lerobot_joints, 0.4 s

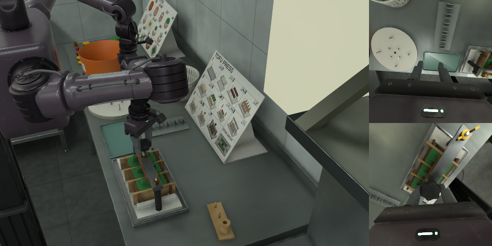R joints 99 24 -113 121 -69 -2 57, 345 -60 187, 0 0 -100, -80 -61 0, 48. L joints 122 66 -132 117 -74 5 -43, 409 321 231, 0 0 -100, 0 -100 0, 40. Torso joints 884. Base. Camera 124 -1076 1008, 28 77 -58, 94 -35 -2
{"right_j1.pos": 99.2, "right_j2.pos": 23.9, "right_j3.pos": -112.6, "right_j4.pos": 120.8, "right_j5.pos": -69.4, "right_j6.pos": -2.3, "right_j7.pos": 57.5, "right_grip.pos": 44, "left_j1.pos": 121.8, "left_j2.pos": 66.3, "left_j3.pos": -131.8, "left_j4.pos": 116.8, "left_j5.pos": -73.6, "left_j6.pos": 5.3, "left_j7.pos": -43.4, "left_grip.pos": 36, "t1.pos": 884.1, "forward.pos": 0.0, "left.pos": 0.0, "turn_left.pos": 0.0}

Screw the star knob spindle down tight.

{"right_j1.pos": 98.1, "right_j2.pos": 24.6, "right_j3.pos": -111.2, "right_j4.pos": 120.8, "right_j5.pos": -70.8, "right_j6.pos": -2.7, "right_j7.pos": 107.8, "right_grip.pos": 36, "left_j1.pos": 122.0, "left_j2.pos": 66.3, "left_j3.pos": -131.7, "left_j4.pos": 116.8, "left_j5.pos": -73.8, "left_j6.pos": 5.5, "left_j7.pos": -43.3, "left_grip.pos": 36, "t1.pos": 882.9, "forward.pos": 0.0, "left.pos": -0.1, "turn_left.pos": 0.0}
